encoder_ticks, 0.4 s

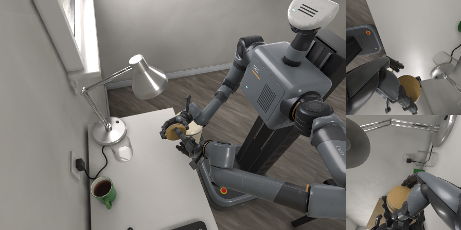R joints -5 15 -38 111 -16 10 146, 500 38 160, 14 85 51, 98 -3 -21, 75, tips 17 1 124, 28 90 125, 6 94 124, -13 42 57. L joints 78 92 -94 122 -47 27 -45, 499 79 162, 45 -89 -9, 16 -2 99, 96, tips 17 13 122, 29 -106 123, 6 -107 125, -13 -40 67. Torso joints 632. Camera 656 491 856, -19 -60 -78, -96 27 2
1992,2217,1620,3306,1862,2157,3706,75,17,1,124,28,90,125,6,94,124,-13,42,57,2934,3091,980,3439,1512,2351,1534,96,17,13,122,29,-106,123,6,-107,125,-13,-40,67,632

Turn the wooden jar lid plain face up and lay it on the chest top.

1991,2215,1620,3305,1861,2162,3703,60,18,18,125,27,84,125,6,84,124,-13,41,57,2976,3044,962,3430,1451,2335,1630,78,17,0,124,28,-93,125,6,-93,125,-13,-40,67,632
